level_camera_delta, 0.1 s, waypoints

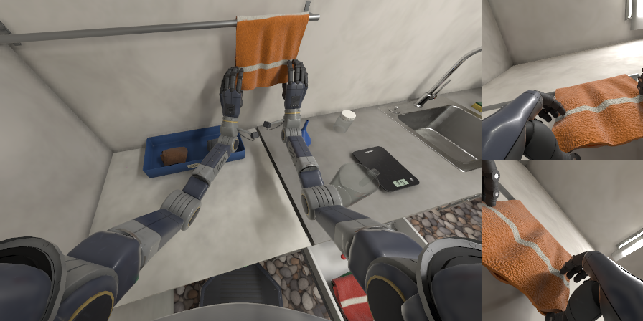R 177 281 644, -8 -34 94, 3 -94 -34, 66, tips 15 7 124, 21 88 126, 4 89 126, -13 88 121, -27 83 109. L -2 286 597, 21 -34 92, 8 94 33, 68, tips 15 -5 125, 21 -85 126, 4 -90 126, -12 -88 121, -27 -81 111. Base. Head 0 52. Camera 883, 0 79 61, 100 0 0

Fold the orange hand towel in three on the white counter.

R501501498500500500478t500513500i500489500m500488500r500488500l500494500 L501500498500500500481t500489500i500511500m500512500r500512500l500507498 B500500500 E502500
